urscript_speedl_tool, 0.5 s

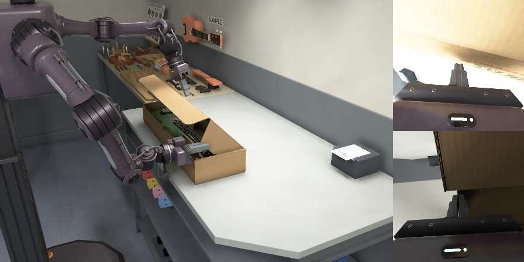R 18 547 1079, 92 2 40, -40 0 92, 2. L -51 481 1446, 33 92 -21, -39 34 86, 0. Base. Camera 683, -1 41 91, 100 2 0

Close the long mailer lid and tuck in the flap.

speedl(in_tool([0.000, -0.001, 0.000, 0.00, 0.00, -0.01]), a=5) # right
rq_move(203) # right
speedl(in_tool([0.020, -0.037, 0.034, 0.00, 0.02, 0.00]), a=5) # left
rq_move(255) # left
set_base([0.000, 0.000, 0.000])
